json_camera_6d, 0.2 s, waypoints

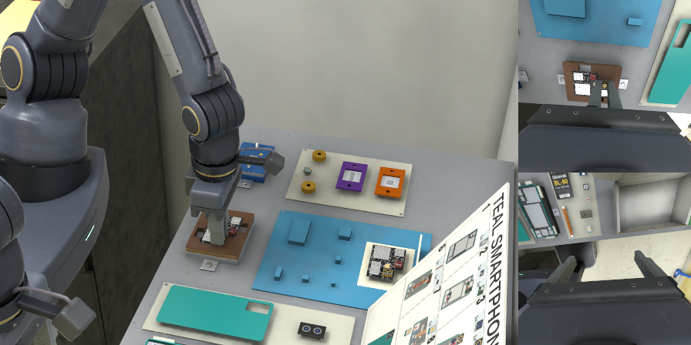R -232 216 791, 0 80 61, -28 58 -76, 110. L -62 93 1276, 1 80 60, -25 59 -77, 10. Base. Camera 879, 0 -80 -60
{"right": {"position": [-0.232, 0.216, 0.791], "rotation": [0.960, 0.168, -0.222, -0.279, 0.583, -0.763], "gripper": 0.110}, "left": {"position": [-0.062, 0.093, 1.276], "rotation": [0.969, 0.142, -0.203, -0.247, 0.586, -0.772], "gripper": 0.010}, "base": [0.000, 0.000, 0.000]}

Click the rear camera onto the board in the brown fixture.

{"right": {"position": [-0.232, 0.216, 0.791], "rotation": [0.960, 0.167, -0.223, -0.279, 0.582, -0.764], "gripper": 0.110}, "left": {"position": [-0.062, 0.094, 1.277], "rotation": [0.970, 0.146, -0.194, -0.243, 0.587, -0.772], "gripper": 0.000}, "base": [0.000, 0.000, 0.000]}
